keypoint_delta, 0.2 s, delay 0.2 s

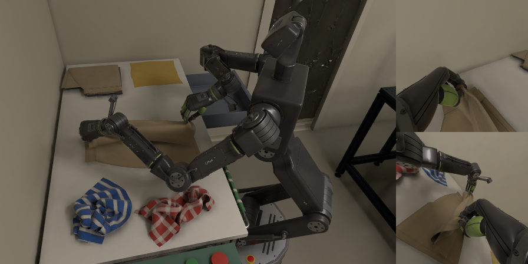R 17 790 961, -28 95 11, -91 -23 -33, 0, tips 17 51 120, 21 63 127, 3 57 125, -12 52 122, -28 54 110. L -377 854 934, -15 82 55, 99 10 12, 0, tips 14 -49 120, 22 -61 126, 4 -60 126, -13 -54 122, -28 -55 110. Base. Camera 1759, 4 66 75, 100 -6 0

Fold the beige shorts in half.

R501534467514503506514505505t504530480i499470487m502487494r500501500l500500500 L504522481499493509499494508t508470480i497527488m501516493r500500500l500500500 B500500500
